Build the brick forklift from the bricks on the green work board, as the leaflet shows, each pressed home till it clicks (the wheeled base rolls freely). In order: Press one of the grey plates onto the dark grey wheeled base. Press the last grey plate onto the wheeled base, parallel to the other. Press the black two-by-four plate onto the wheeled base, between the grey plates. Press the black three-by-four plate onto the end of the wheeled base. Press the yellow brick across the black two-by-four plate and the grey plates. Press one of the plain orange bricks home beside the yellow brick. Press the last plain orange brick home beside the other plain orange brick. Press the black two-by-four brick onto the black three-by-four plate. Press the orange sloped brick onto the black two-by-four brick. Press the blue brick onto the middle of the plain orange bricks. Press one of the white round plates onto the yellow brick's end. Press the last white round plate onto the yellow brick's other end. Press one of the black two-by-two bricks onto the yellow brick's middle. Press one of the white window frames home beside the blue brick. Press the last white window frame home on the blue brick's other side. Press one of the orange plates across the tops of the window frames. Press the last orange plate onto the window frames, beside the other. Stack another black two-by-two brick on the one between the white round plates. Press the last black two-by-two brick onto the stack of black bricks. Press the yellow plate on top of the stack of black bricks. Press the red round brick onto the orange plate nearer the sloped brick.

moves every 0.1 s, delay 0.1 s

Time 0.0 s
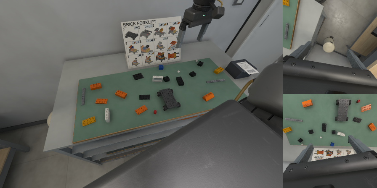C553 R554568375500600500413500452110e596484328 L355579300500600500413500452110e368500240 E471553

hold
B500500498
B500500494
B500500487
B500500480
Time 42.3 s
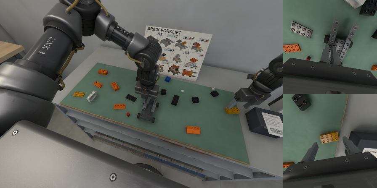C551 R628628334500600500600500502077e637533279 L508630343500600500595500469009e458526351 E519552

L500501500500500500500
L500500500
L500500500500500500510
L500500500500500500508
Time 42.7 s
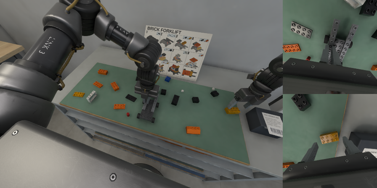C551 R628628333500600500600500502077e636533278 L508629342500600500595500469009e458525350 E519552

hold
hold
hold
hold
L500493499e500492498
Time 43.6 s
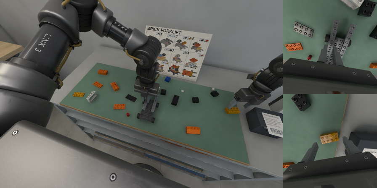C551 R628628334500600500600500502077e636533278 L506625344500600500594500467017e453520350 E519552

L458498526500509500540
L458506525500509500540
L464511522500509500538
L476515514500508500500e476518504
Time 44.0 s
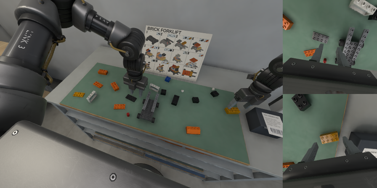C551 R628628333500600500600500502077e637533278 L491624353500600500590500456055e438521350 E519552

L487515509500506500500e487518504
L495510503500504500500e495512503
Le499504501
hold
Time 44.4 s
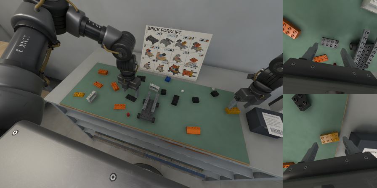C551 R628628333500600500600500502077e636533278 L486629356500600500586500450072e434526351 E519552

hold
hold
L500508500
L500517500
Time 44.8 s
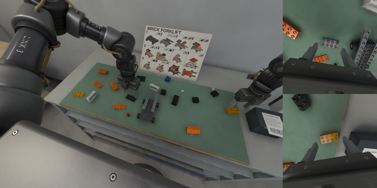C551 R628628334500600500600500502077e636533278 L486629356500600500586500450072e434526352 E519552

L500523499
L500521500
L500514500
hold
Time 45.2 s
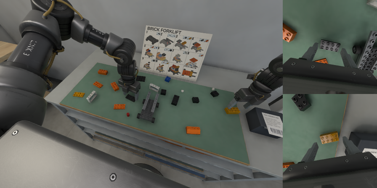C551 R628628333500600500600500502077e636533278 L486637356500600500586500450072e436532353 E519552

hold
hold
hold
L500500500500500500460
L500500500500500500460
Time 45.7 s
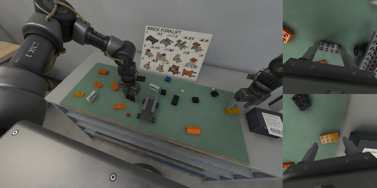C551 R628628334500600500600500502077e636533278 L486638356500600500586500450068e436532353 E519552

L500500500500500500460
L500500500500500500460
L500500500500500500490
L500500499500500500490
L500499499500500500490
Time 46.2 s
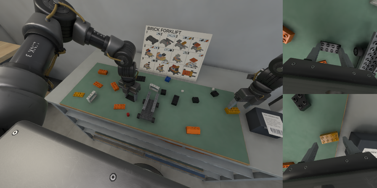C551 R628628334500600500600500502077e636533278 L486638356500600500586500450057e436532353 E519552

hold
hold
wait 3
L500494500500502500500
L500487500500506500500
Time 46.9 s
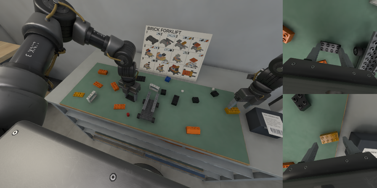C551 R628628333500600500600500502077e636533278 L486637356500600500586500450057e436532353 E519552

L502481499500512500500
L503480497500517501500
L506481496500520501500
L508482495500520500500
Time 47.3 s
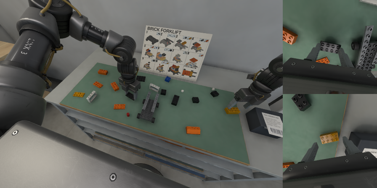C551 R628628334500600500600500502077e636533278 L487631355500600500577500436057e436526352 E519552

L511484494500520500500
L513487493500520500500e513485496
L515489492500521500500
L516492491499521500500
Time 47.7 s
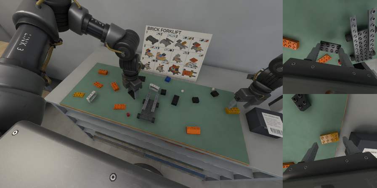C551 R628628333500600500600500502077e637533278 L491625353500600500557500418057e441521350 E519552

L517494490500520500500
L517496490500520500500
L517498490500520500500
L518499490500521500500
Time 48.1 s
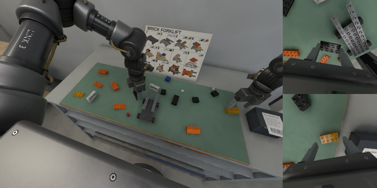C551 R628628334500600500600500502077e636533278 L497623349500600500532500405057e447519349 E519552

L518500490500520500500
L518500490500520500500
L517500490500520500500
L517501490500521500500
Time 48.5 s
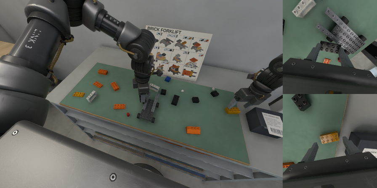C551 R628628334500600500600500502077e636533278 L505622345500600500502500400057e454518349 E519552

L517502490500521500500e520497496
L517503490500520500500e520498496
L516504491500517500500e519500496
L513506492500513500500e514503498
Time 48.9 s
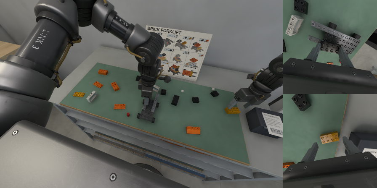C551 R628628334500600500600500502077e636533278 L511624342500600500478500402057e462518347 E519552

L507505496500508499500e508503499
hold
L500500500
hold
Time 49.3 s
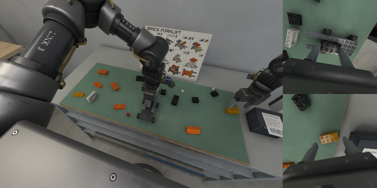C551 R628628333500600500600500502077e636534278 L514625340500600500469500405057e464519347 E519552

hold
hold
L500505501
L500509501500499501500
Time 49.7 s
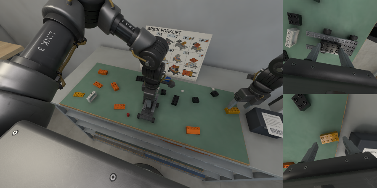C551 R628628334500600500600500502077e636534278 L514625340501600500469500405057e464519347 E519552

L500509501
L500505500
L500502500
hold
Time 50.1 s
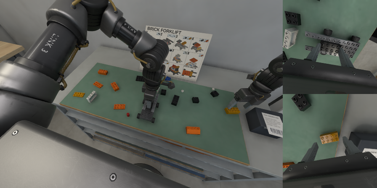C551 R628628333500600500600500502077e636534278 L514628341500600500470500405057e465521347 E519552

L501500500
hold
L501502500
L500503499
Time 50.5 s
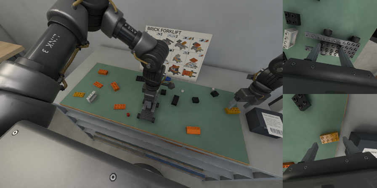C551 R628628334500600500600500502077e636534278 L514628341500600500470500405057e466521347 E519552

L500503499
hold
hold
hold
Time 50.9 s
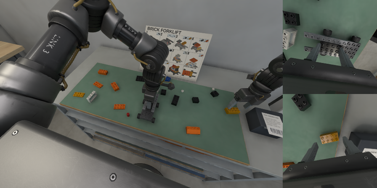C551 R628628333500600500600500502077e636534278 L514629341500600500470500405057e466522347 E519552

hold
L500504500
L500507500499500500500
L500510500
L500513500
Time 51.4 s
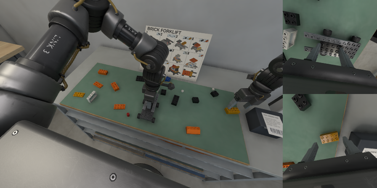C551 R628628334500600500600500502077e637534279 L514629341500600500470500405057e466522348 E519552

L500514500
L500511500
hold
hold
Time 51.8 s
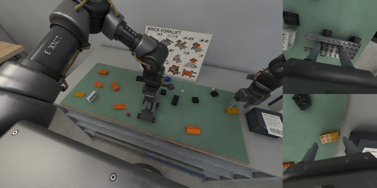C551 R628628334500600500600500502077e637534279 L514630341500600500470500405057e466523349 E519552

hold
L500509500
L500505500
L500501500500500500500
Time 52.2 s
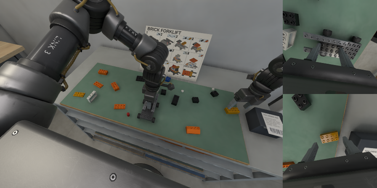C551 R628628334500600500600500502077e637534279 L514630341500600500470500405057e466523348 E519552

L500500500
L500500500500500500510
L500500499500500500508
hold
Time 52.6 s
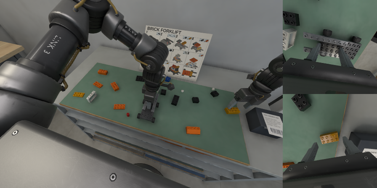C551 R628628333500600500600500502077e636533278 L514630341500600500470500405065e466523348 E519552

hold
hold
hold
hold
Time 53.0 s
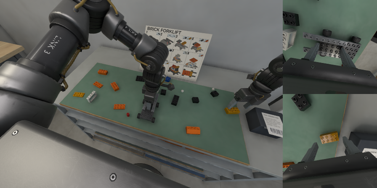C551 R628628334500600500600500502077e636533278 L514630340500600500470500405065e466523348 E519552

hold
L500492500
L500485502500499500500
L498482509500493500500
L495486516500486500500
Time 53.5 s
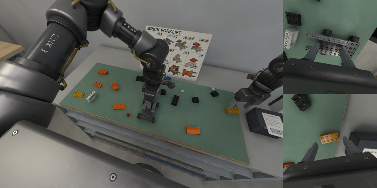C551 R628628334500600500600500502077e636533278 L514626342500600500472500404065e464520347 E519552

L494491522500482500500
L494495524500480500513
L494498525500480500500
L494499524500479500500
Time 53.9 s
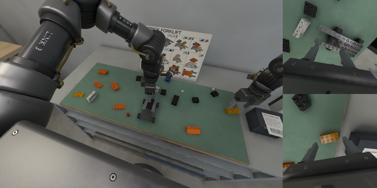C551 R628628333500600500600500502077e636533278 L512623350500600500498500400065e460520348 E519552

L494499524500479500500
L494499524500480500500
L494500525500480500500e495504502
L494500525501480500500e496502501
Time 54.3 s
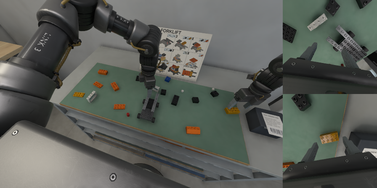C551 R628628334500600500600500502077e636533278 L509623360500600499525499403078e457522349 E519552

L494500524501480500500
L494500524500480500500
L493501525500479500500
L494501525500479500500
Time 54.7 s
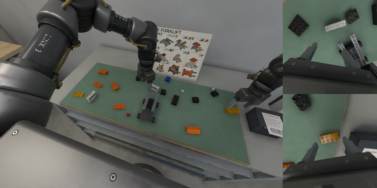C551 R628628334500600500600500502077e636533278 L507623369500600500550500413078e455524350 E519552

L494501524501479500500
L494501524500480500500
L494501524500480500500
L494501525500480500500
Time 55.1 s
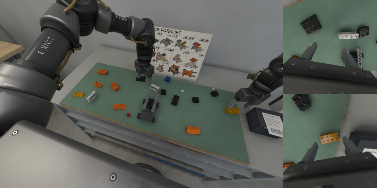C551 R628628334500600500600500502077e636533278 L505623379500600499572499430078e455527351 E519552

L494502524501480500500
L494502524501480500500
L495502524501479500500
L495503524500480500500
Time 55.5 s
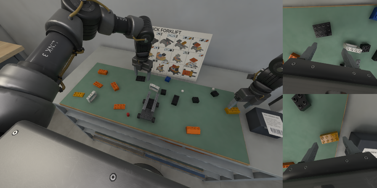C551 R628628333500600500600500502077e636533278 L502624388500600500588500452078e457531352 E519552

L494505524500480500500
L494507523500480500500
L495511518500482501500
L496512514501486501500
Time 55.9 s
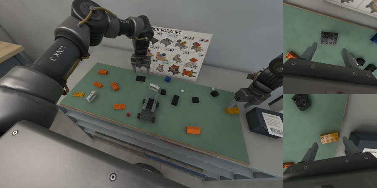C551 R628628333500600500600500502077e636533278 L500627397500600499598500479078e462537352 E519552

L499509507501492500500
hold
hold
L499500500
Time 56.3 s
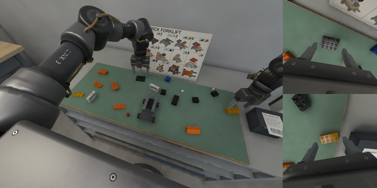C551 R628628334500600500600500502077e636533278 L500629398500600500599500484078e463539352 E519552

hold
L500503500
L500508500
L500514499
